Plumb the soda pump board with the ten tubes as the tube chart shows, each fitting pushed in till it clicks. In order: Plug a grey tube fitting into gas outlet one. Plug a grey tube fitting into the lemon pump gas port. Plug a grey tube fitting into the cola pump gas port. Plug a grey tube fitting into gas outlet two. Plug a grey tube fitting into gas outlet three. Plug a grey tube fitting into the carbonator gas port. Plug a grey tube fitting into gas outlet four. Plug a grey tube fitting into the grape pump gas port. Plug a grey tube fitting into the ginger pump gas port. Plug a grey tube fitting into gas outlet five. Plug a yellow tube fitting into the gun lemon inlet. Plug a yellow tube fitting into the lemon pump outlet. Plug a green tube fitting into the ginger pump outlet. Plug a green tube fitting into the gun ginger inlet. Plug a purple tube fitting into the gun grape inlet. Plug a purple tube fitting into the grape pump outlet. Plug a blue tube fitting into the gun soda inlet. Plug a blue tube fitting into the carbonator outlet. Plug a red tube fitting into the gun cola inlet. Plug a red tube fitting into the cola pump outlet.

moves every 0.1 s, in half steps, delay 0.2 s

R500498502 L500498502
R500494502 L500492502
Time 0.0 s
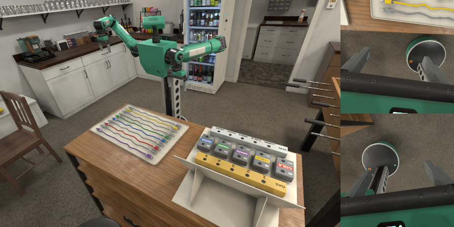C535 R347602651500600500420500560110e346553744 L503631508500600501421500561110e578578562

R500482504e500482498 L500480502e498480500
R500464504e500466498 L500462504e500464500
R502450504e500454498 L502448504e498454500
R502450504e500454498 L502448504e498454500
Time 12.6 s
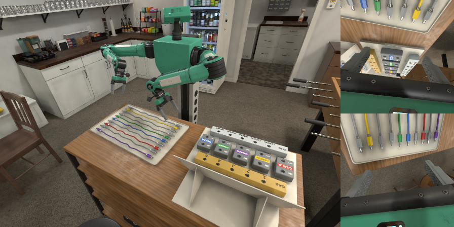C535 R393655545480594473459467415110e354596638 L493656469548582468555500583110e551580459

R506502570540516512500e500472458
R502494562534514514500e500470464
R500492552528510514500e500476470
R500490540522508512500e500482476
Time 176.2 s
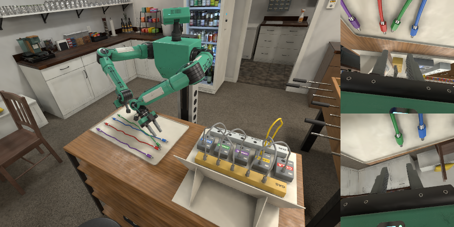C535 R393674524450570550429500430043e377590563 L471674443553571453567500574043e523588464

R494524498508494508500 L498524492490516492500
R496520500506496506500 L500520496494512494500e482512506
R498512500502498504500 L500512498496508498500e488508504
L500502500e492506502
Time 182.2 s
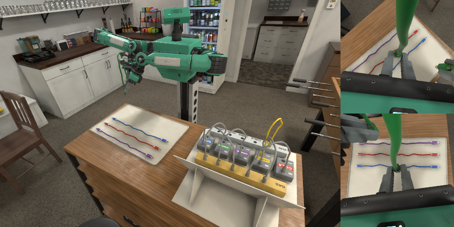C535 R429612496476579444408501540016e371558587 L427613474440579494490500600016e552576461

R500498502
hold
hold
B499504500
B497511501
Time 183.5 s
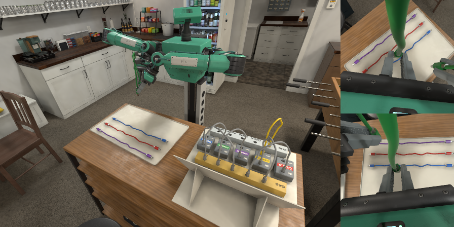C535 R454612487476579443408501539016e398558576 L453612466439579493489500599016e582576453

B480566506
B480568506
B480570506
B480570506
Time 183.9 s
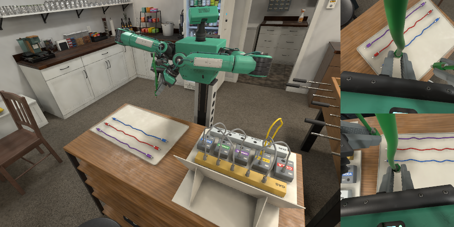C535 R483612478477579443407500538016e426558565 L482612457439579492487500599016e612576446

B479569507
B479568507
B481566506
B482562505
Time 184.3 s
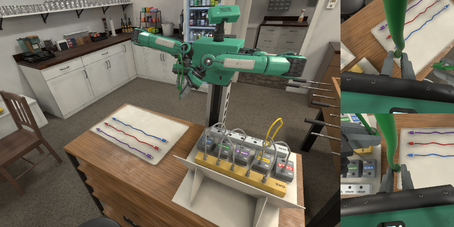C535 R515612468478579442407500536016e457558554 L515613447439579491485500599016e644576439

B483558505
B484554505
B486548504
L498498504498498500500 B487541504
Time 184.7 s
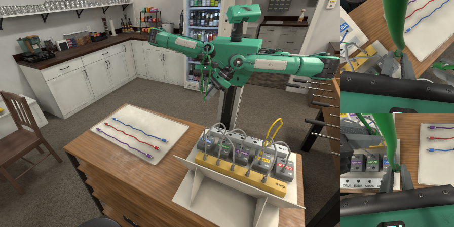C535 R543612460479579442406500535016e482558546 L543612439439579490484500599016e671576433

B490535503
B492528502
B494520502
B497511502
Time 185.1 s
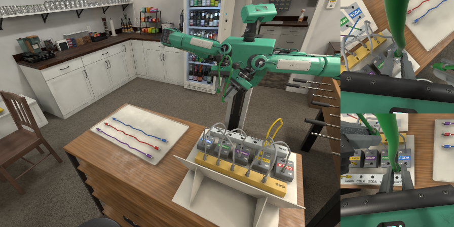C535 R562612455479579442406500534016e498558541 L562612434439579488482500598016e688575430

hold
hold
hold
hold
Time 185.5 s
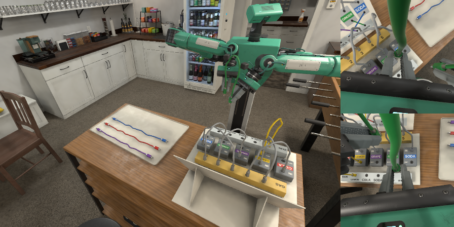C535 R566612454480579442406500533016e501558540 L566612433440579488482500598016e691575429

hold
hold
hold
hold
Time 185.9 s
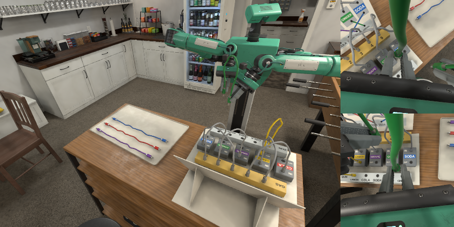C535 R566612454480579442406500533016e501558540 L566612433440579488482501598016e692575429

hold
hold
R502522502 L502522502
R504548500 L502548500
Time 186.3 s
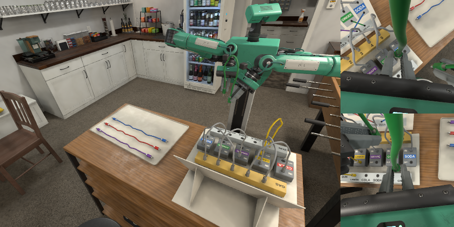C535 R565612454480579442406500533016e501558540 L566612433440579488482501598016e692575429

R504572498 L502572498
R504586498e498540474 L500586496e498540492
R502594500e500546472 L500594498e496542494
R502592502e500550472 L502592500e494546496
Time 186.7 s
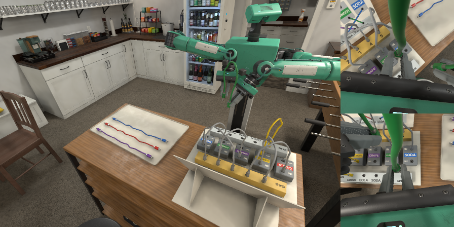C535 R566623454480579442406500533016e500565535 L566624432440579488482501598016e692582428

R502594504e502554472 L504594502e494550496
R504592502500500500500 L502594500500502498500e494552494
R502592502 L502594500e490550496
R500592502 L502592500500500500500e488546498
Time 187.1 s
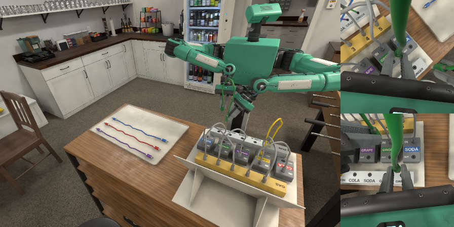C535 R566644453480579442406500534016e501575530 L566644432440579488482500598016e691592426

R500586502 L502584502
R502570502 L500568502
R502554504500500502500 L502554504
R500536504 L502538502
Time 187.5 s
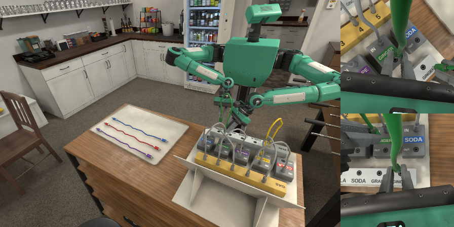C535 R566663453480579442406500534016e501588526 L566663431440579489482500598016e690601426

R500518502 L502518502
hold
L500498504
hold
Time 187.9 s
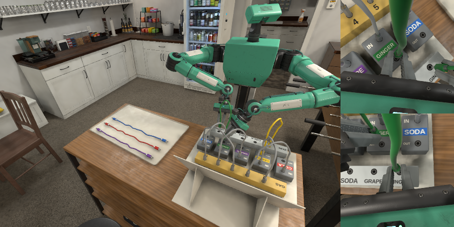C535 R566670453479579442406500534016e501591525 L566670431440579489482500598016e689605426

hold
R500498502
R500502504e502500498 L502502504
R500512506e500502498 L506508506
R500516506 L506514508
R500518504 L504516506
